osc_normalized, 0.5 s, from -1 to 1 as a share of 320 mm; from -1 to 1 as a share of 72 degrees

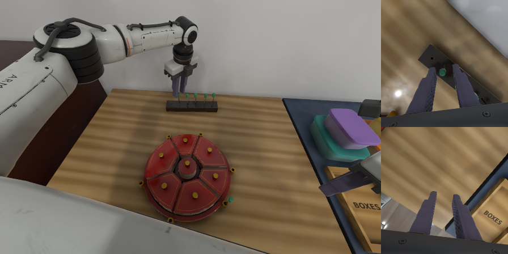R 332 -290 909, 0 0 -100, 60 -80 0, 30. L 644 202 858, 10 17 -98, 87 -49 0, 31. Base. Head 14 52. Camera 143 19 1274, 60 15 -78, 25 -97 0

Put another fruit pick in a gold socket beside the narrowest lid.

[0.000, 0.000, 0.000, 0.000, 0.000, 0.000, 0.53, 0.000, 0.001, -0.033, 0.000, 0.000, 0.000, 1.00, 0.000, 0.000, 0.000, 0.000, 0.000]
